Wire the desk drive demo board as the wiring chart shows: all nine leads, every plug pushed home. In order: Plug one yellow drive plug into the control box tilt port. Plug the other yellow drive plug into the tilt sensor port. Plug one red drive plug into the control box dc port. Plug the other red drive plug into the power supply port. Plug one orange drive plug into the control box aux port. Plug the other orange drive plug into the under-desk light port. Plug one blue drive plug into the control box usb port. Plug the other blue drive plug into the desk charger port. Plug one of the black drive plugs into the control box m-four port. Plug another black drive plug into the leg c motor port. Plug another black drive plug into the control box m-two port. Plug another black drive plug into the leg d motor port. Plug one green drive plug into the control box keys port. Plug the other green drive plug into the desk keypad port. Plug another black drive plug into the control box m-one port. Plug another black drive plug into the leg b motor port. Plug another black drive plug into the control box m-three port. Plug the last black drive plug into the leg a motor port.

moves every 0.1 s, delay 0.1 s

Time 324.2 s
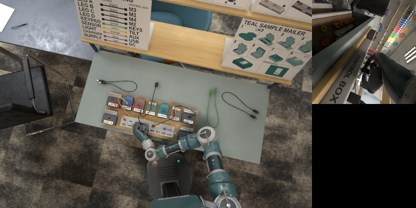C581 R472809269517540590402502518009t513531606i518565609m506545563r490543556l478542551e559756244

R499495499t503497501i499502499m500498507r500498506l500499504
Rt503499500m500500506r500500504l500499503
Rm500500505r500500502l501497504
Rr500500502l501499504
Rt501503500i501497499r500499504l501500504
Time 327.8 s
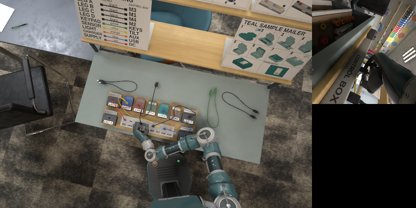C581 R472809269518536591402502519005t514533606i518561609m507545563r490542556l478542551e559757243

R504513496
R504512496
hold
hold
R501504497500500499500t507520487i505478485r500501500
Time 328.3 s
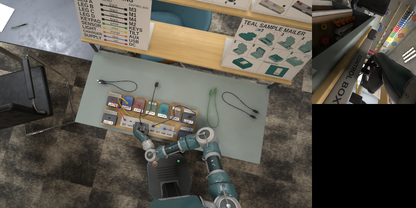C581 R472811269518536591402502518005t513534606i518561609m507545563r490542556l478542551e559757243

R499499498500500500500t503510495i502489494
R499498499t499500500i500500501r500499500
R499497498t500499500i500501500r500499500
R498497494t500498500i500502500
R497497490t500497499i500502499
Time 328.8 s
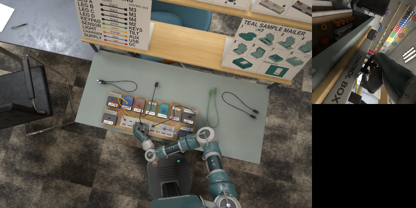C581 R472810268518537591402502518007t513532607i518563609m507545563r490542556l478542551e559757243

R496495483498500500500t499496500i499503499
R496493479494500501500i499504500m500500501l500500501
R495489476488500502500t502498500i500502499m500499505r500498503l500499501e501497502
R496486476483500503500t504500500m500498507r500499506l501498505e503494504
R496478479479500504500t504500500m500499508r500499505l501499503e507491507
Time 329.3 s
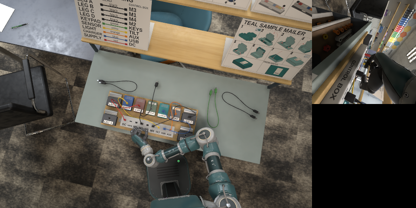C581 R470806259517548586402502518013t513528606i517567608m507544566r490540558l478541552e558758243

R497475483478500504500r500500503l501499505e510490508
R498482490485500503500m500500504r500500502l500499504
R498493495t501500500r500500502
Rr500500502
R499500499r500500502l501500501
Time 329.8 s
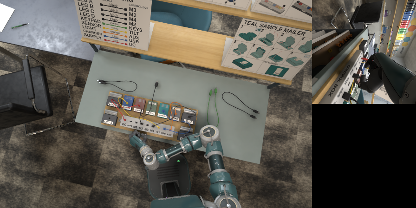C581 R469799252514568572402502517012t517528606i517567608m507543574r490540564l478539559e561754245

Rr500500502
hold
hold
R500501499
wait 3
R500480500499501500500t500497500i500502500
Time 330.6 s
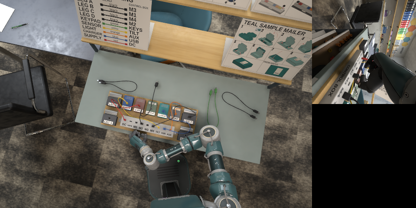C581 R469799253514568572402502518012t517528606i517567608m507543574r490540566l479539559e562754245

R504461502499503500500
R517456510497512502500t500498500e505486509
R531464517494522503500e511491505
R539476522493528505500e516498500
R542489524494531506500
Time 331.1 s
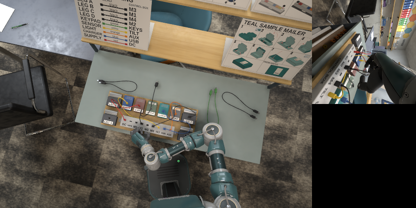C581 R474786255520571568404500528016t517525606i517568608m507543574r490540566l479539559e564750248

R541497524494532507500
R539499523495532507500
R539500522496532508500
R539500521497532508500e516506492
R540499522499532509500e517504493
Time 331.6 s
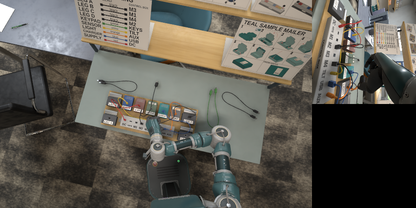C581 R498781268542582538438495578016t517525606i517569608m507543574r490540566l479539559e574754244

R541499523500532509500e518504492
R544500524500531509500e521504491
R546500524501529508500
R542500522502523506500
R534499517502516504500
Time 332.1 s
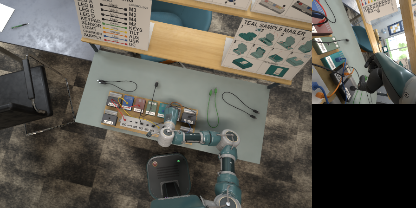C581 R521781280541590513490490599016t517525606i517569608m507543574r490540566l479539559e584756240

R519499509501508501500
hold
hold
hold
hold
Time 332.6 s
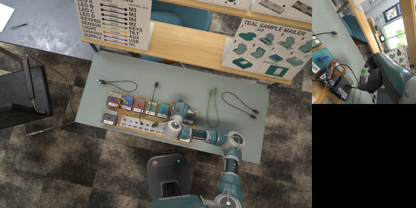C581 R531781284540591508505489599016t517525606i517569608m507543574r490540566l479539559e589756238

hold
hold
R499499499
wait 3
B501502500
B502508500
B504518500
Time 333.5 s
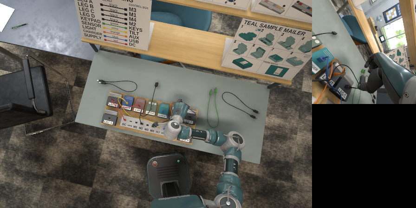C581 R530781284540591508505489599016t517525606i517569608m507543574r490540566l479539559e589756238

B507529500
B510538500
B512546500
B513553500
B514559500
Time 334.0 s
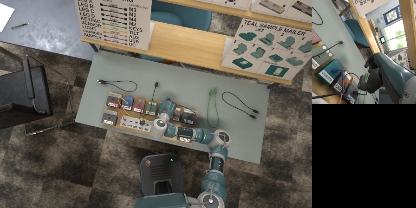C581 R511781287540591508505489599016t517525606i517569608m507543574r490540566l479539559e572756240

B515563500
R499499498 B516566500
B517568500
B517569500
B517568500
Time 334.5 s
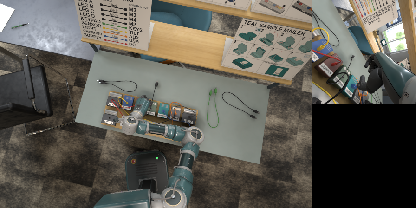C581 R477781290540591508505489599016t517525606i517569608m507543574r490540566l479539559e539756244

B516566500
B515562500
B514556500
B513550500
B511542500
